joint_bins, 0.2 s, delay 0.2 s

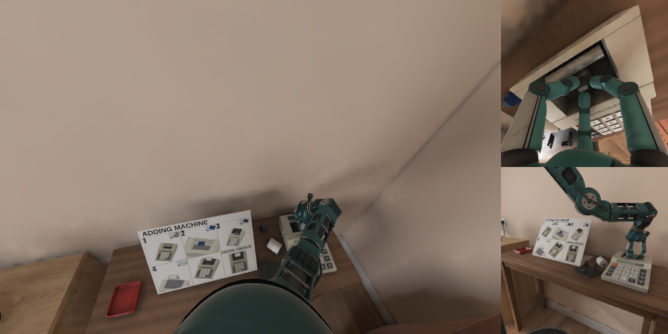R joints 36 33 58 39 -83 100, 520 -236 66, 0 0 -100, -75 -66 0, 20, tips 0 -18 153, 16 9 153, -16 9 152. Torso joints 720. Base. Head 3 45. Camera 112 3 858, 71 3 -70, 4 -100 0

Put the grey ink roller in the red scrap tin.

128 128 128 128 128 128 32 128 129 128 127 127 128 129 128 128 128 128 128 128 128 128
